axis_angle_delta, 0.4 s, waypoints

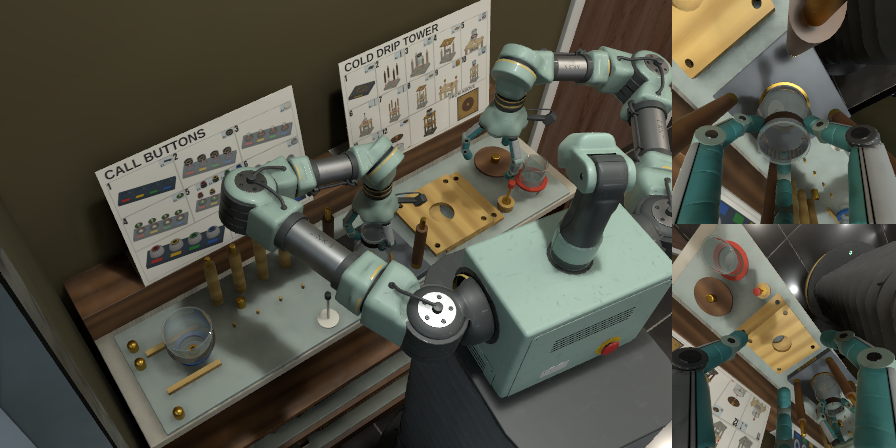R 417 -159 246, 0 0 -100, -52 86 0, 92, tips 0 -54 147, 47 27 147, -47 27 147. L 408 126 132, 1 0 -100, -99 -13 -1, 49, tips 0 33 146, 28 -16 146, -28 -16 145. Base. Camera -392 571 1345, 56 -25 -79, -41 -91 0

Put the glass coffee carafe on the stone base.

right position: 0.0 0.0 0.0; rotation: -1.00 0.02 -0.07 0.1; gripper: 9.2; thumb: 0.0 0.0 0.0; index: 0.0 0.0 0.0; middle: 0.0 0.0 0.0
left position: 0.0 0.0 -0.2; gripper: 5.4; thumb: 0.0 0.3 0.0; index: 0.3 -0.1 0.0; middle: -0.3 -0.2 0.0
base: 0.0 0.0 0.0
